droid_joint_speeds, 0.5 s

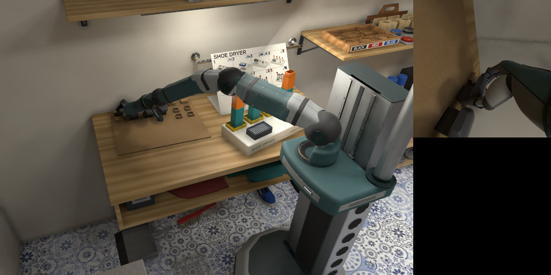R joints 52 71 53 -2 -62, 560 -666 876, -9 -74 -66, 99 -12 0, 39, tips 14 21 124, 24 74 125, 7 75 125. Torso joints 628. Base. Camera 736 659 1751, -30 -73 -62, -93 37 1

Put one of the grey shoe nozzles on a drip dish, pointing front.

[-0.04, -0.32, 0.16, 0.17, 0.03, 0.75, 0.001, -0.001, 0.002, 0.000, 0.000, 0.000, 0.000, 0.000, 0.000, 0.000, 0.000, 0.000, 0.000]
